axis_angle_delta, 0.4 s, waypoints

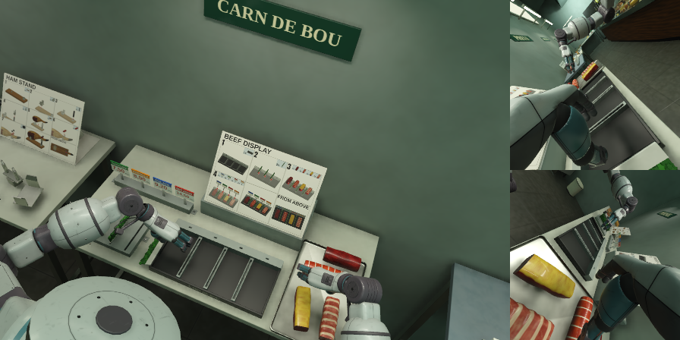R 683 -305 142, 51 3 -86, -4 100 1, 119, tips 21 -14 152, 30 130 154, 6 130 155. L 595 236 96, 21 -11 -97, -6 99 -13, 70, tips 21 -13 153, 30 -103 154, 6 -103 154. Base. Camera -109 -258 1492, 63 20 -75, 41 -90 11

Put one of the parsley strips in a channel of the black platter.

right position: 0.0 0.0 0.0; rotation: -0.81 0.42 -0.42 0.1; thumb: 0.0 0.0 0.0; index: 0.0 0.0 0.0
left position: -0.5 6.7 -2.0; rotation: -0.38 0.92 -0.01 4.9; gripper: 7.0; thumb: 0.0 0.1 0.1; index: 0.0 0.0 0.0; middle: 0.0 -0.1 -0.1
base: 0.0 0.0 0.0
